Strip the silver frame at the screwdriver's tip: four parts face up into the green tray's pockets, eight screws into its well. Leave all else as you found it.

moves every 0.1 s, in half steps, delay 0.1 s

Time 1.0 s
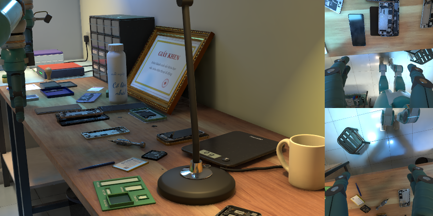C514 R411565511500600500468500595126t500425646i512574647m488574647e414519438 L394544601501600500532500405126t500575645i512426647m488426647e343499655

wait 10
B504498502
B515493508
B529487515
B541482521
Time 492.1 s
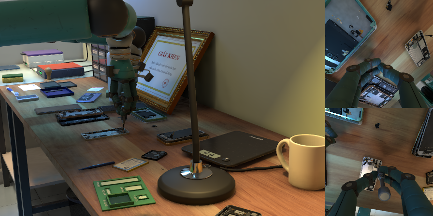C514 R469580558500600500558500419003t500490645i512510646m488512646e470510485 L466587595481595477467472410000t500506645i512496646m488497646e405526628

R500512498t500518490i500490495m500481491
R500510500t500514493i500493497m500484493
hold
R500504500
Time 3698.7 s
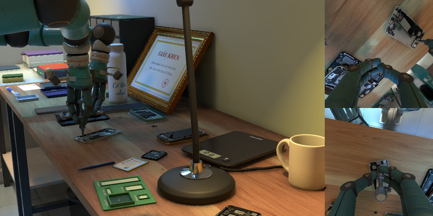C514 R441582547500600500423500563004t500489645i512510646m488511646e447503475 L443583585481595476467471410000t500505645i512497647m488495646e382528618

R502504500500476500500
hold
hold
hold
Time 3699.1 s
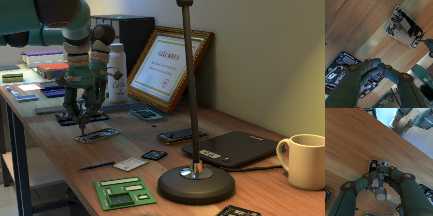C514 R442582547500600500412500548004t500489645i512510646m488511646e447503475 L443584586481595476467471410000t500505645i512497647m488495646e382528618

hold
hold
hold
hold
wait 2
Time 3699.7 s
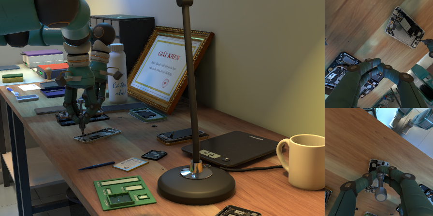C514 R442582547500600500412500548004t500489645i512510646m488511646e447503475 L443584586481595476467471410000t500505645i512497647m488495646e382528618

R500504500500470500500
R500504500500440500500
R500504502500416500500e500504502
R500504502498404500500
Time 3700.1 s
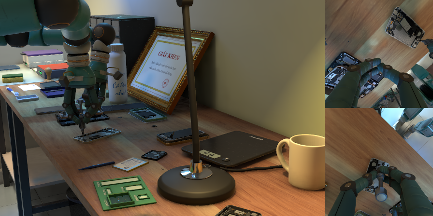C514 R442582547500600500402500521004t500489645i512510646m488511646e447504475 L443584586481595476467471410000t500505645i512497647m488495646e382528618

R500504502498398500500
R500504502500396500500e500504502
R498504502500396500500
R498504502500396500500
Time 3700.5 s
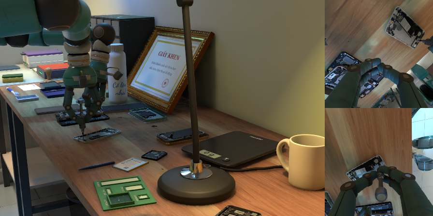C514 R442582548500600500414500450004t500489645i512510646m488511646e447505476 L443584586481595476467471410000t500505645i512497647m488495646e382528618

R498504502498396500500e501506504
R498504502498402500500
R498504500500438500500
R498504500500476500500
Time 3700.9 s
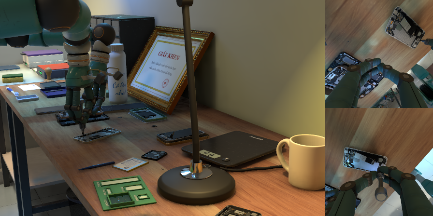C514 R441582548500600499467499406004t500489645i512510646m488511646e447506476 L443584586481595476467471410000t500505645i512497647m488495646e382528618

hold
hold
hold
hold
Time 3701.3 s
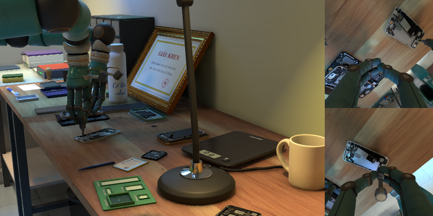C514 R441582548500600499471500404004t500489645i512510646m488511646e447506476 L443584586481595476467471410000t500505645i512497647m488495646e382528618

hold
Rm500484493
hold
hold
R500500500
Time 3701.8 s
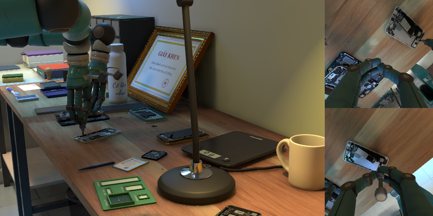C514 R441582548500600499471500404004t500489645i512510646m488511646e447506476 L443584586481595476467471410000t500505645i512497647m488495646e382528618

R500496500
R500496500
hold
R500500500
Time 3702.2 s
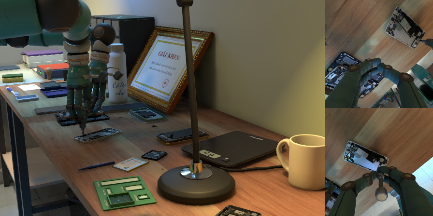C514 R441582548500600499471499404004t500489645i512510646m488511646e447506476 L443584586481595476467471410000t500505645i512497647m488495646e382528618

R500502500
R500504500
R500504500
R500504500
R500506500
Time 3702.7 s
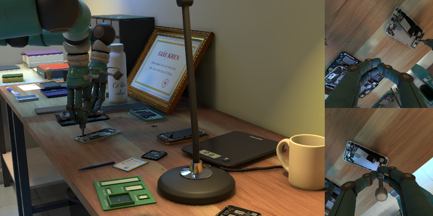C514 R441582548500600499471499404004t500489645i512510646m488511646e447506476 L443584586481595476467471410000t500505645i512497647m488495646e382528618

hold
hold
hold
hold
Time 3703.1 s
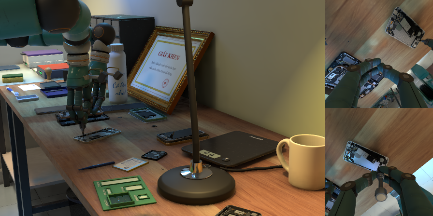C514 R441582548500600500471500404004t500489645i512510646m488511646e447506476 L443584586481595476467471410000t500505645i512497647m488495646e382528618

hold
hold
hold
hold
hold
